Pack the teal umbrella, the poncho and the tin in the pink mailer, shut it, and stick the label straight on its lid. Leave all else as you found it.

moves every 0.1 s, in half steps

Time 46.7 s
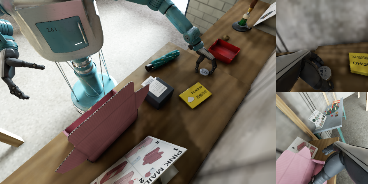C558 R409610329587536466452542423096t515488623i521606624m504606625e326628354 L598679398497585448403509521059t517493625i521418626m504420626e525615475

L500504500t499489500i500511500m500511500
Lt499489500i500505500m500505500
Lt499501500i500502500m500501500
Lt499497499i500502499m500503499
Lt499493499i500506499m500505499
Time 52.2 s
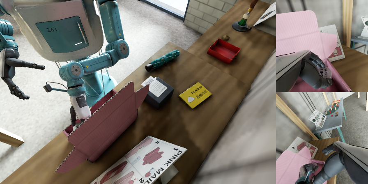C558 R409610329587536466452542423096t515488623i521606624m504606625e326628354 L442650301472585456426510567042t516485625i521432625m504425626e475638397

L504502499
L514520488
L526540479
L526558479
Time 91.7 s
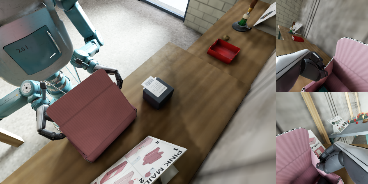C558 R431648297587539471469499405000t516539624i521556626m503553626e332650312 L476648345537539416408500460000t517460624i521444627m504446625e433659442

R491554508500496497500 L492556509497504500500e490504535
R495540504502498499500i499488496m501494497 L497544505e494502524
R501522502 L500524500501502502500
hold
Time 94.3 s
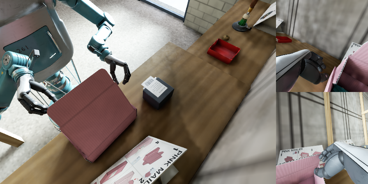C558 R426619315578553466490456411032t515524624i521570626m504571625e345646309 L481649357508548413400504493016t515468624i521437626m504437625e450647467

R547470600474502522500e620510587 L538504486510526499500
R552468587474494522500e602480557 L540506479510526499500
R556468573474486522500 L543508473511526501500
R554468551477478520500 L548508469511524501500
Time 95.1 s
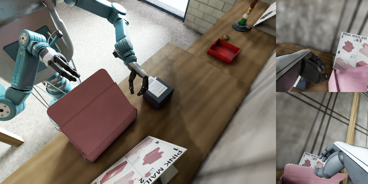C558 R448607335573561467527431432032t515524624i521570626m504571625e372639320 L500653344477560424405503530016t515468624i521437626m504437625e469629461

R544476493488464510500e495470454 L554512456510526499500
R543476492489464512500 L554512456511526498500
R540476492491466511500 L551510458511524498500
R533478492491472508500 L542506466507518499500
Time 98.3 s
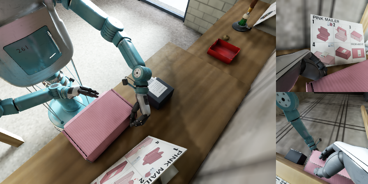C558 R446672353592538491534411469035t515523625i521570626m504576626e335658326 L495665313446567450432500573000t514458624i522449626m504450625e469622416

R518488484495500497500m499487498
R518472484497500500500m499488498
R515466484499502498500
R514462483499502496500m500499500
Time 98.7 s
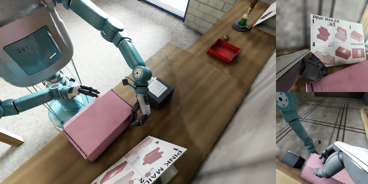C558 R448667351593536490532410472030t516521625i521570626m504561623e336657325 L495665313446567450432500573000t514458624i522449626m504450625e469622416

R514458485t500501499m500503501
R517454483497502497500t499504499m500505502
R518456481497502497500t499506499m500507502e514490483
R518458481t499507499m500508503
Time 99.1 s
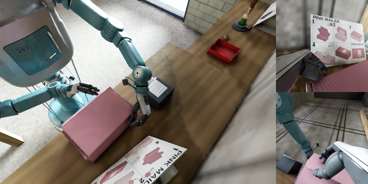C558 R450659349593535489531409473032t516520625i521570626m504563623e337656322 L495665313446567450432500573000t514457624i522449626m504450625e469622416

R520458480t499507499m500510503
R520458480t499506499m500510504
R520458480t499505499m500509503 Li500503499
R521462479501500502500m499509503
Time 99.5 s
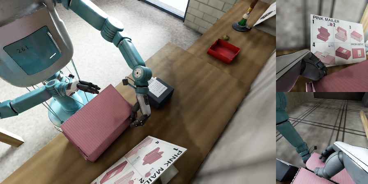C558 R453651346593534489531409473029t515525624i521570626m505569624e339654320 L495665313446567450432500573000t514457624i522449626m504450625e469622416

R523466480504500505500
R521480482508500509500t500501500m499507503
R518496484513500512500t500497501
R514512488511502509500 Li499502499
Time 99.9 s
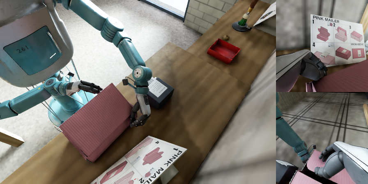C558 R456649344591541492536413467031t515526624i521570626m504572626e340653319 L495665313446567450432500573000t514457624i522449626m504450625e469622416

R508522493505502506500
R503528497504500505500
R499528498503500503500m499501501
R497528500e498500501
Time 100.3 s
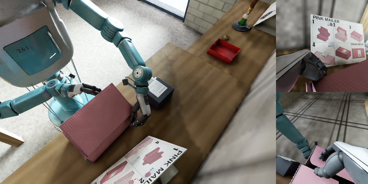C558 R456654344590543492538414466033t515524624i521570626m504574627e340654320 L495665313446567450432500573000t514457624i522448626m504450625e469622416

R497526503m499499500
R497526503
R495526504m500498500
R496528501m500499500
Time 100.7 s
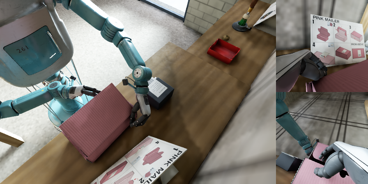C558 R455660345590543492538414466032t515524624i521570626m504572626e339655321 L495665313446567450432500573000t514457624i522448626m504450625e469622416

R498526501m500499499
R502518499m500499499
R502506499
hold
Rm500498500
hold
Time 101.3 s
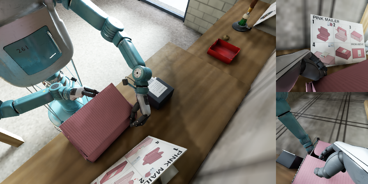C558 R455663345590543492538414466032t515524624i521570626m504572626e339655322 L495665313446567450432500573000t514457624i522448626m504450625e469622416

Rm500497500 L498490501
Rm500497499 L498464501
Rm500496499 L491436505500498500500e530470535
L478422514502496499500i500503499e539458554
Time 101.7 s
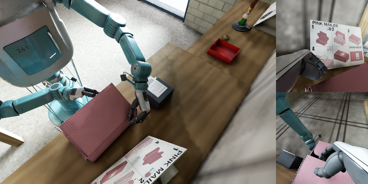C558 R455663345590543492538414466032t515524624i521570626m504572625e339655322 L493656313446568449431500573000t514458624i522448626m504450625e472619420

L458424525503494497500
L444430533503492497500
Rm500496499 L434438536503490497500i499503499
L429444537503492497500
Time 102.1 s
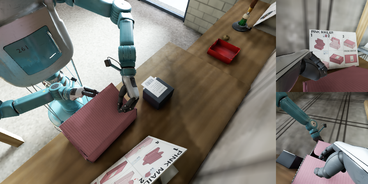C558 R455663345590543492538414466032t515524624i521570626m504571625e339655322 L482642321452570448427501568000t514458624i522449626m504450625e479611434

L428458536503494500500t501497499
L428472533
Rm500496499 L436494529
L451512526
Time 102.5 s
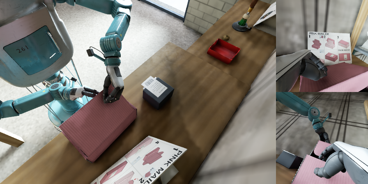C558 R455663345590543492538414466031t515524625i521570626m504571625e339655322 L468638328453571447425500566000t514458624i522449626m504450625e480610441

L466526522
L475534517i500504499
R494492502 L481540514
R484476506m500504502 L484542512i500503499
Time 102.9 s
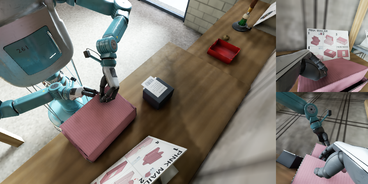C558 R454662346590543492538414466029t515524625i521571626m504565624e338655322 L463644331453571447425500567000t514458624i522449626m504449625e479615445

R470470508m500504502 L488536508i499502499
R454472508m500505501 L490536506
R446478507 L491534505m500502499e497510505
R446482507 L494532505
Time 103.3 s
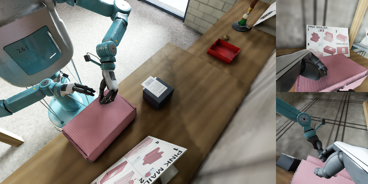C558 R444657347590543492538414466031t515524625i521570626m504570625e331655321 L461651332453571447426500567000t514458624i521449626m504449625e477618447

R461488504 L495528504
R483494502 L497528503
L498524501
L500522500
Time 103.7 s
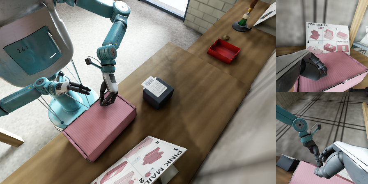C558 R440655348590543492538414466031t515524625i521570626m504570625e327655320 L461656333452571448426500567000t514458624i521449626m504450625e476620447

L500516500
hold
hold
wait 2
R503496485507500505500t501506500i500494500m500495500e501492486 L504486510502500499500t500499499i500500499m500498501
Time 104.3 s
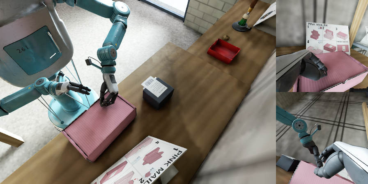C558 R440656347590544492539415465031t515524625i521570626m504570625e327655320 L461656333453571447426500567000t514458624i521449626m504451624e476621447

R505490466513500509500e500486476 L510458521500500494500t500508500i500492501m500490502
R508482451520502514500i500494500m500495500e499480469 L511430528497500484500t500517500i501483501m500483501
R510480444524502516500t500505500i500494500m500495500e500476463 L507426536496498474500t500519500i500481500m500481500
R510478441527502516500t500504500i500494500m500495500e503470458 L516450539495496467500t500514501
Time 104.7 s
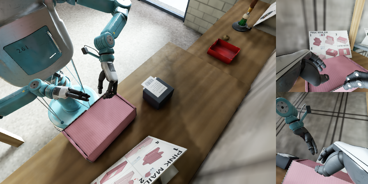C558 R442652337585553499546425452017t515531625i521562626m504563625e327651313 L463643339463575445426512566027t514474624i522432626m504433625e478615453

R510482438527502516500t500504500i500493500m500495500e505468454 L528484542495492464500t500506500
R510482438526502517500t500505500i500493500m500495500 L537510542497490466500t501502501
R510484441526500517500t500505500i500493500m500495500 L539522543495488467500t501500500
R510484441526500517500t500505500i500493499m500495500 L542526543494488466500
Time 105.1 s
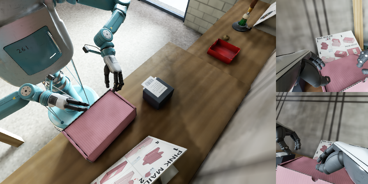C558 R444649325578562510554442439004t516536625i521554626m504557625e328644304 L472646348487580441427532560034t515478624i521428625m504429625e476616462

R510486441526500517500t500505500m500495500 L542528543494488466500
R510488441526500517500t500505500m500495500 L542528543497488466500
R510488441526500517500t500503500m500499500 L541528541497488466500e480512535
R510488441527500516500t500506498i499496499m500498499 L541528541494486466500e479512534
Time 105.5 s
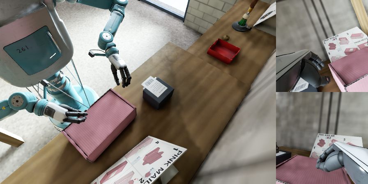C558 R445647313570568522560461430000t515540625i521551626m504553625e329634295 L482651357512578438432552552034t515478624i521428625m504429625e472619471

R510488441527500516500t501511496i499493497m500497498 L542532543494486466500
R510490444526500517500t501510496 L544530541495488467500
R510490444526500517500t500503499i500497499m500499500 L544530541497488466500
R508490442526500517500t501502499e511440470 L544530541495486464500
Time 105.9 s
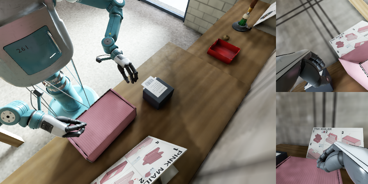C558 R447645302562570536563483425000t515542624i521552626m504551625e330623288 L492657366536569438443569544034t515478624i521428625m504429625e467623477

R510490444526500517500 L541530541494486466500
R506490452523500514500 L541530541494488466500
R505494466516498510500 L543530540495488467500
R503498482508500506500 L536526535496490471500
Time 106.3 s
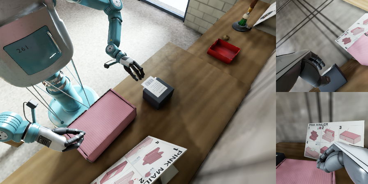C558 R448643293555569546565499424000t515541624i521551626m504551625e332614284 L502663374557556439458583536034t515478624i521428625m504429625e463627479

L527518525496492477500e496512495
R500500500 L515510514
Rt500503499 L507504505500498494500
L501500502
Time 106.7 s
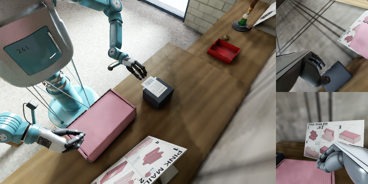C558 R448643293555570546564500423000t515541624i521551626m504551625e333613284 L505665377563550440464587534034t515478624i521428625m504429625e462629479

hold
hold
L514500485t500495500i500505500m500504500
L529500472
L536500466i500505500m500504500
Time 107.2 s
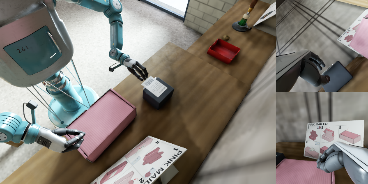C558 R448643293555570546564500423000t515541624i521551626m504551625e333613284 L508665374563550440464587534028t515475624i521432625m504432625e462630476

L532500470t500496500i500505500m500504500
L518498481t500496500i500505500m500504500
L508500493t500496500i500505500m500504500
Lt500496500i500506500m500504500
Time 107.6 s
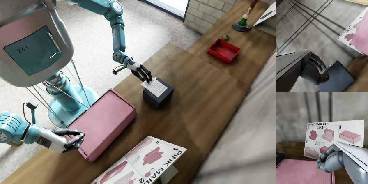C558 R448643293555570546564500423000t515541624i521551626m504551625e333613284 L512665370563550441464587535018t515470624i521437626m504436625e463632472

Lt500496500i500506500m500504500
Lt500496500i500506500m500505500
Lt500496500i500506500m500505500
Lt500496500i500503500m500505500
